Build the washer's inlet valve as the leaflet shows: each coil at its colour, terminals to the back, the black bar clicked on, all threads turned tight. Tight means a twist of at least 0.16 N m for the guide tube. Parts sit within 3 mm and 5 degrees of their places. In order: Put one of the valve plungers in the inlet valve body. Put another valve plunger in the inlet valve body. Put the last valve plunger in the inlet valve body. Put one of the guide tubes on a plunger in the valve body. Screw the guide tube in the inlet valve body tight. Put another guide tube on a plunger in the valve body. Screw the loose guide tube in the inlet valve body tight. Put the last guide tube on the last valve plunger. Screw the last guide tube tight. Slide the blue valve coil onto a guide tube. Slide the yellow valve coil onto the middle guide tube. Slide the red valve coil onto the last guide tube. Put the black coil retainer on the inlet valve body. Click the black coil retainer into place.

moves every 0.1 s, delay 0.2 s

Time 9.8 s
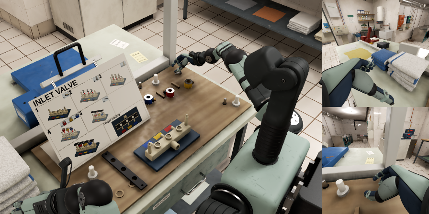C543 R517748583429567481475500597021t512516605i512563606m505537562r492534555e570686510 L418696372467571563589500547081t513510603i518411604m503410605r489410602e486685304

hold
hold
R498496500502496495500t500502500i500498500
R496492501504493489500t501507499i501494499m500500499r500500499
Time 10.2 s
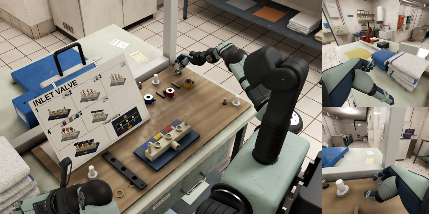C543 R517747583429567481475500597021t512516605i512563606m505537562r492534555e570686510 L418696372467571563589500547081t513510603i518411604m503410605r489410602e486685304

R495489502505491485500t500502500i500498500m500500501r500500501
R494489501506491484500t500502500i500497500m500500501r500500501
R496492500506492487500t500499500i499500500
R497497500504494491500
